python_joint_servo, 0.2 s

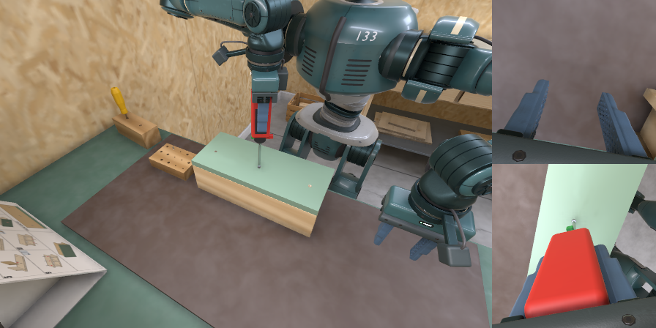R joints 114 23 -93 105 -67 91 133, 381 -40 1131, 1 -1 -100, -78 -62 0, 42. L joints 106 65 -108 113 -85 84 56, 414 299 1009, 0 0 -100, 17 -99 0, 51. Torso joints 434. Base. Camera 750 218 1429, -55 -46 -70, -62 78 -2
right.servo_j([1.989, 0.400, -1.623, 1.831, -1.178, 1.595, 2.322])
right.gripper.move(0.042)
left.servo_j([1.853, 1.131, -1.888, 1.964, -1.480, 1.470, 0.977])
left.gripper.move(0.051)
torso.move(0.434)
base.move(0.000, 0.000, 0.000)

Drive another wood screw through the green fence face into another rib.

right.servo_j([1.974, 0.400, -1.641, 1.840, -1.194, 1.581, 2.336])
right.gripper.move(0.032)
left.servo_j([1.853, 1.127, -1.888, 1.958, -1.477, 1.471, 0.975])
